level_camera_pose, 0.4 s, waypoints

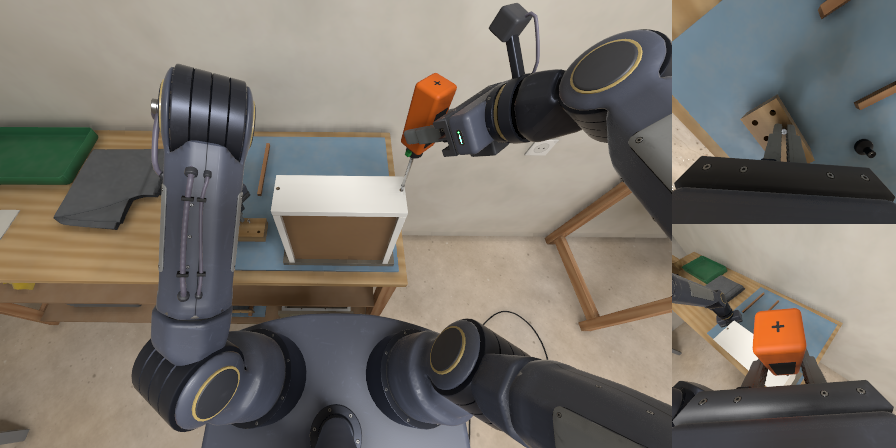R 135 304 344, -47 68 57, 77 0 64, 42. L -277 692 415, 0 100 0, 59 0 81, 6. Base. Head 0 60. Camera 746, 0 87 50, 100 0 0
R534576336453568557577500564042 L431673354500600500559500581006 B500500500 E500500

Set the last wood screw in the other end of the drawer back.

R534578336454570555577500564032 L431663354500600500559500581000
